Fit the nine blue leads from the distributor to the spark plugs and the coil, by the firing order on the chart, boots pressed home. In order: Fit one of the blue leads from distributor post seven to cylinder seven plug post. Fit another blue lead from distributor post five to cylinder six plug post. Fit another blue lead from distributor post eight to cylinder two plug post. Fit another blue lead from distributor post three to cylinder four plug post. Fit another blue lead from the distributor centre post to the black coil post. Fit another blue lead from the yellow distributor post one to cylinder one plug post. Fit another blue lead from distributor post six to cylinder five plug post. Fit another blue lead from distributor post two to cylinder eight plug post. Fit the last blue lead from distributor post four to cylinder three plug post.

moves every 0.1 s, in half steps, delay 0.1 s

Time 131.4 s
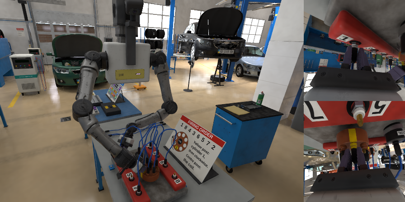C522 R493678428551576541438500578017e411596442 L453686467468576443587500451017e536627532

R498498499 L501498502
hold
hold
R500500500500500500500 L500500500
hold
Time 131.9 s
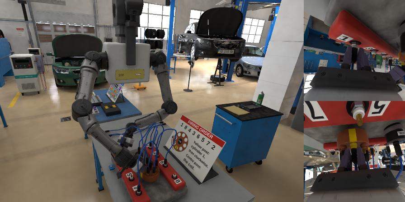C522 R493678428551577540438500579017e410596441 L453686467468577444587500451017e536627531

hold
hold
R500500500500500500510 L500500500500500500510
R500500500500500500506 L500500500500500500506
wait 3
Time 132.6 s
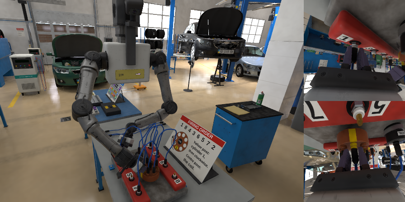C522 R493678428551577540438500579023e411596441 L453686467468577444587500451023e536627531

hold
R496494499 L504494505
R483478493 L508480514
R471458486 L513464523
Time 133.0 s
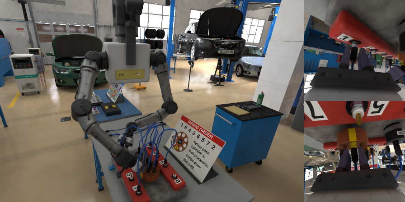C522 R492676428551577540438500579023e408594440 L454684469468577444587500451023e538627532

R460438485 L516452526
R455422495e428444469 L516448525
R444410508e414432469 L513452521
R435402519e404430479 L510460518
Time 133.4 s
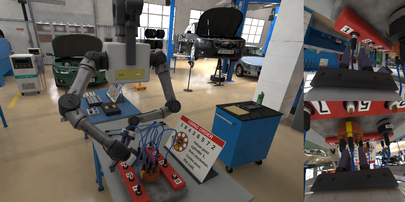C522 R482661427551577539438500579023e393583434 L457673474468577444587500451023e545625535

R429402529e401432490 L509472516
R425412541501500502504e404434500 L514482519502502499504
R418434554497502505500e406436507 L528486529505502496500
R413462566496504507510 L544486543509502495510
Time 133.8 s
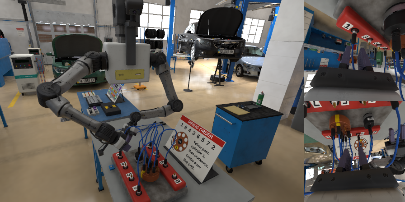C522 R466642435550578538439500580026e372569434 L461668478469578445587500450023e550624537

R411492579493506511500 L561488559512504492500e563474523
R411516585491506513507 L573488568516506491517
R413526587492506515500 L578488571518506490500
R411530587490508516506 L576488573517506489506
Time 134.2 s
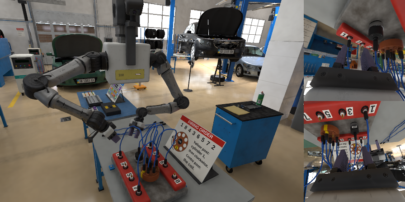C522 R450643450545584531443500582040e360563438 L473666490471584454585500448040e560620541

R411530587490508516500 L576488573517506489500e567458536
R413528585490508516507 L576488571517506489507e567452536
R414528584490508516500 L579488568516506489500e564450539
R415530586491508517506 L576492573517506489506
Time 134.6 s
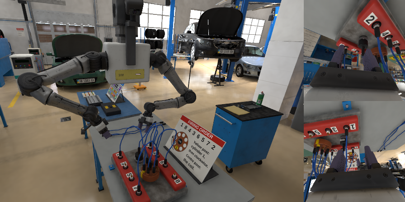C522 R429650470536591521449501586053e343565450 L492663507477592467583500444052e578608551

R416536588491508519500 L573496578517506489500
R425544585489508520500 L563508584519506486500
R443562582490510522500 L545532595521504485500
R459574579488510522500 L530554606523504485500
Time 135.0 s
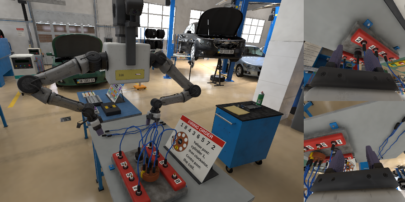C522 R415657487525596514454500589059e337569458 L504663522484596478580500440059e585601560

R472582575487510525500 L520566609522502483500e492508538
R478580573487510525500 L512566611522502483500e484516532
R481572570489510526500 L510560612522502483500e483518532
R479560575490512528500e550588527 L510550618524502482500e482518537
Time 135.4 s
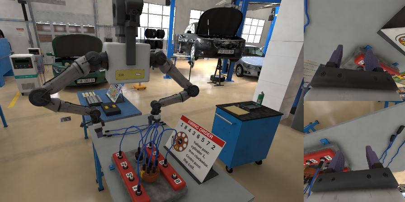C522 R408676504506600503462500592059e345591464 L508678548497600496579500439059e583603570

R478542582488512531500 L509534622523502480500e482514537
R477526584488512531500 L511522626523502480500e482512539
R478520586490512530500 L511516628525502480500e482510539
R480518585491512532500 L511514628527502479500e480512539
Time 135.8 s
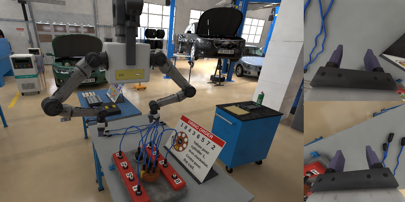C522 R404682520487599496469500595059e353604470 L511684571510599511578500438059e581605576

R480516585491512532500 L509512629525502480500e478512538
R480514585491512532500 L509512629525502480500e475514537
R478514586493512533500 L509512627525502480500e474514537
R479518584493512533500 L510514624525502480500e469516536
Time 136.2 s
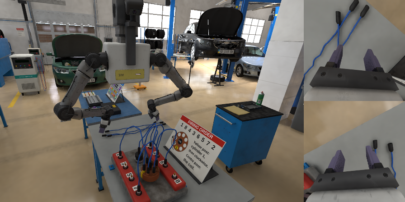C522 R400686538464593492478500598059e361618483 L513687599524592529577500437059e576608585

R481520583494512535500 L509516622527502479500e464520532
R484522572494510535500 L506520605529502477500
R492528548494506535500 L504526570527500477500
R497530524495504533500 L500530535525500480500
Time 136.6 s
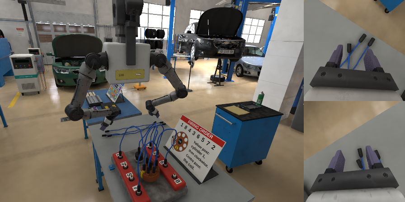C522 R396690554441580491486500599059e369627500 L515690623539580546576500435059e568612591

R502528508498502528500 L499528511522500483500
R501522504498502521500 L498524499517500487500
R502518501498500515500 L497518497514500490500
R502512501499500511500 L499512498510500493500
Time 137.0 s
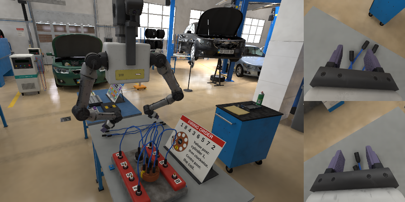C522 R396696556426566490487500599059e378632509 L515696625548566557576500435059e559619590

R500506500 L500506500
R500502500 L500502500
hold
hold
R500504500500496500468 L498510501499492498467
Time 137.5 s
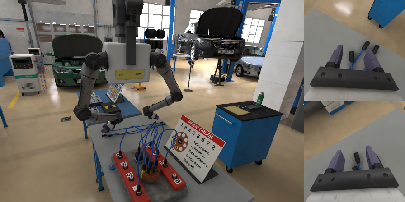C522 R396697556424564490487500599059e379632509 L515697625549564558576500435059e558620590

R498510501500492500500 L498520501499484498500
R500514500500490500500 L498528501500484500500
R499514498500492500500 L498532501500486500500
R500514500500492500500 L498532501
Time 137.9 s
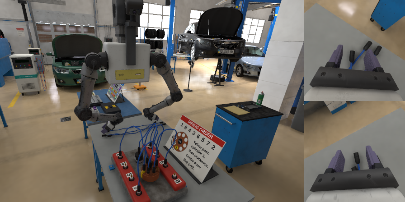C522 R396699556425564486482500598056e381633510 L514702626544564563582500443056e556620590

R498516501500492500500 L498530501
R501516502500494500500 L500522500
R498516501500496500500 L500514500
R500516500 L496508501498498501500
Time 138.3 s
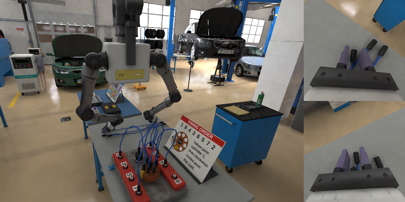C522 R396703556425564483477500597027e383633512 L514707626543564564583499445026e554622590

R500514500 L493504506500494500500
R500514500 L488500510501492502500
R500514500 L486500508500492500500
R500514500 L486500508500492500500
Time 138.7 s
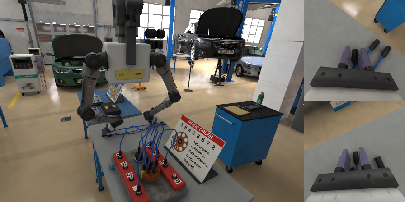C522 R396706556425564482476500597027e384634513 L512708627540564566585500448026e553622591

R500514500 L488502508500492500500e499502498
R500512500 L495504504500494500500
R500512500 L498506501
R500510500 L500508500
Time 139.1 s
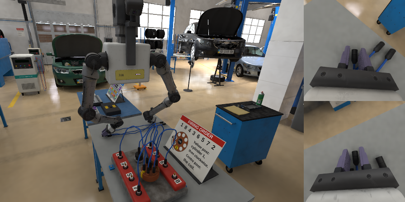C522 R396709556425564482476500597027e385634514 L510709628537564567588500452026e552623591

R500510500 L500510500
R502508499 L501510498
R500506500 L499510498
R500504500 L500506500
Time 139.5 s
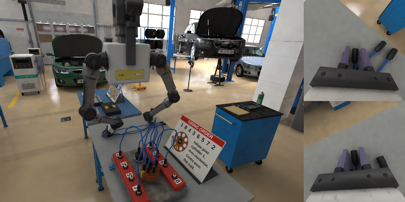C522 R396711556425564482476500597027e386634514 L511711628537564567588500452025e551623590

hold
R500504500500500500473 L500504500498500501475
hold
hold
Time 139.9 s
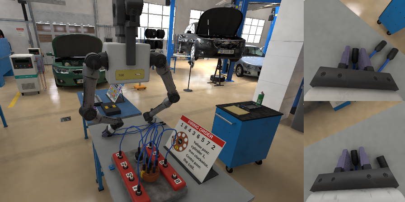C522 R396711556425564482476500597027e386634515 L510711628536564567588500452023e551623590

hold
hold
hold
hold
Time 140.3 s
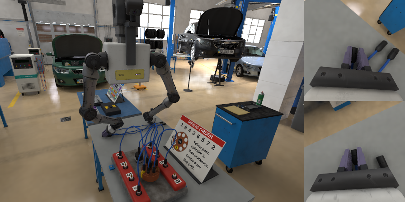C522 R396711556425564482476500597017e386634515 L510711628536564567588500452016e551623590

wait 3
R499496498502500491500 L503496497492500502500
R502486499505500482500 L503486497485500507500
R502474499507500475500 L499474498479500513500
R504466501508500471500e461484460 L497466497474500516500
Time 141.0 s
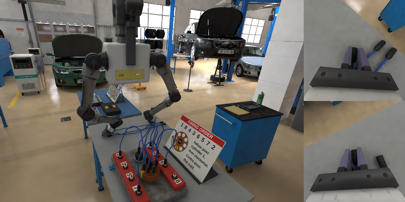C522 R397708556433572484476500597017e381633511 L510708627533572561588500452016e556620592

R506460500508500464500e457480452 L498458492466500519500
R512456492510498457500 L499454482460502520500
R522456475512498457500 L502454451461506522500
R531458451511498459500 L505458419463510522500
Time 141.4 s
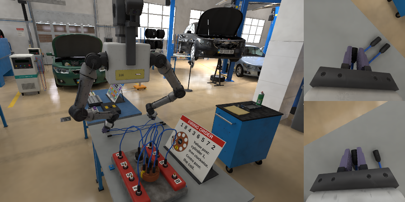C522 R399699555457590490476500597017e371628500 L510698623522589539587500451016e567611596

R543464429509498462500 L514466387466514519500e553466476
R549468419509498466500 L515470375470518519500e550470464
R549472414507498469500 L515472368472518519500e547470461
R552474416507498469500 L517474368472518519500e543470462
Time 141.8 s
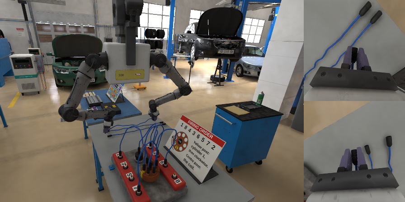C522 R409691538481598495474500597017e365620484 L513691598511598516581500441016e578604590

R550472416509498468500 L515474368475518520500e541468463
R550470416510496470500 L514470371475518520500e539466463
R549458419508496471500 L515458375477518520500
R547446426507498473500 L513444381479516519500
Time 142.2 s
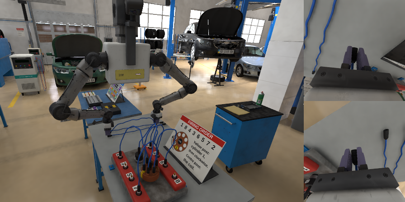C522 R418686523501600501472500596017e361612473 L515686573499600499573500432016e584599584

R541426435507498475500e474442449 L510426395482514518500
R537410441506498477500e475440451 L510412407484512517500
R534402446506498479500e475438457 L512404413486512517500
R534406446507498481500e476436463 L510404416486512517500
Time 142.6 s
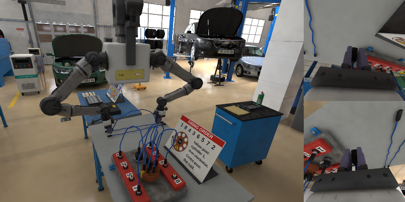C522 R427669509519598505471500596017e356600462 L517669551486598488566500425016e593588579

R535420437507498481500e481434464 L516416406488514514500
R536442426506498484500 L523434395488516514500
R537476414504498486500 L532464384489518514500
R539504407504498486500 L541488379491520513500
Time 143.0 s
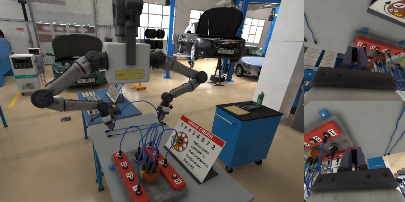C522 R434654495531595510469500595017e351587454 L521653531473595481557500418016e599576575

R538520403504498486500 L545504378493520512500e512474430
R538524405504496486500 L545508378495520510500e509480424
R538524405505496488500 L545508378495522510500e503482420
R536526406505498488500 L544506380495522512500e499484419
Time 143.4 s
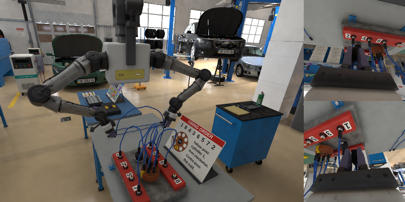C522 R443658472540590515467500594017e355578446 L531654502461591482542500409016e602570557

R536526406505498488500 L545506380495520512500e494486418
R536526406503496489500 L544508380495520512500
R536522406503496489500e558470458 L542506381495520512500
R536524406505498488500e557482466 L541506379495522512500
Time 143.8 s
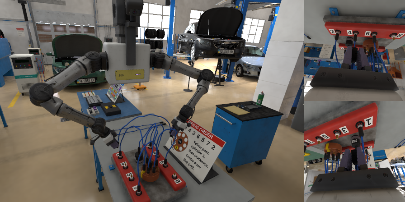C522 R450663455547587518465500594017e362575441 L540655479452587486530500405016e600568544

R536524404505498488500e542510485 L542508381497522511500
R535524408505498488500 L540508384498520513500
R534522412503498489500 L540508388497520511500
R534522417503496491500 L537508393497518511500
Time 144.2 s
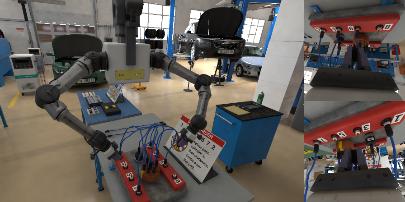C522 R459669432555581522463500593017e373579437 L549656451442581493513500401016e589577523

R534522425503496491500 L510514401499518511500
R536522433503498491500 L476522407498516509500
R530518455502500493500 L432530435499512504500e411528420
R525510484 L400534472e444520458
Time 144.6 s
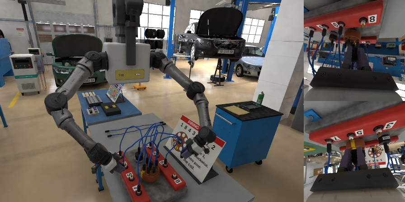C522 R466673418559577525461500592017e382589440 L545660432435576499501500400016e571585504

R523508508 L390536495e468518483
R525510513 L398532501e472520490
R527514513 L414528499e469520488
R529518512 L429528500e469520488
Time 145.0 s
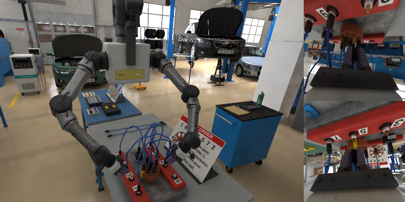C522 R470675419559577525462500592017e385590440 L526666431436577499501500400016e565588501

R527520513 L446526501e472518492
R522516510 L463522501e477514492
R514510504 L479514500
R505506503
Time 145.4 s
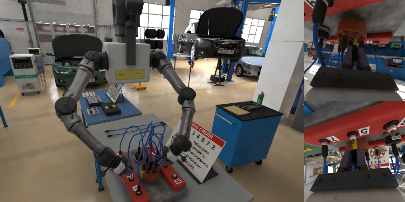C522 R476679422559577525461500592017e391593440 L515671431436577500501500400016e559592499

hold
hold
hold
hold
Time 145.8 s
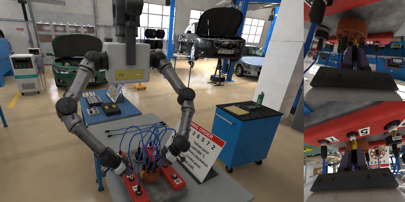C522 R476679422559577525461500592017e391594441 L515671431436577499501500400016e559592499

hold
hold
hold
hold
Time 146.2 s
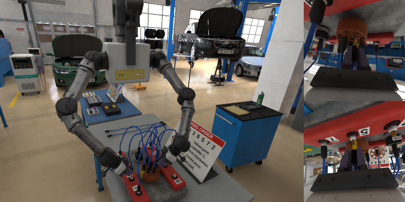C522 R476679422559577525461500592017e391594441 L515671431436577499501500400016e559592499

hold
L499502498
R499506498 L499506498
R498510499500498500500 L500508500
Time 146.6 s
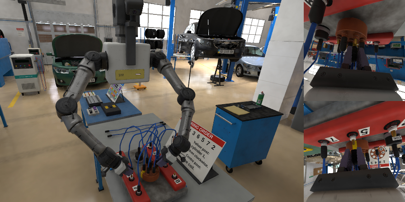C522 R476679422559577525461500592017e391594441 L515672431436577499501500400016e559592499

R498512501 L502508501
R500512500 L500508500
R500510500 L499510498
R500510500 L500512500
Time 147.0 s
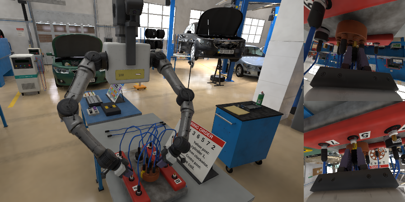C522 R475682422559577525461500592017e392596442 L515673431436577499501500400016e557593499

R500510500 L500512500
R500512500 L500510500
R500512500e508502500 L500510500
R498512499 L504512501
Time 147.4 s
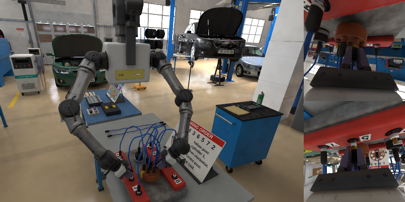C522 R476684422559576526461500592017e393597443 L515676431435576500501500400016e555595499

R497512497 L504512499
R498514499 L502514499
R497514497 L502514499
R498516499 L502518501
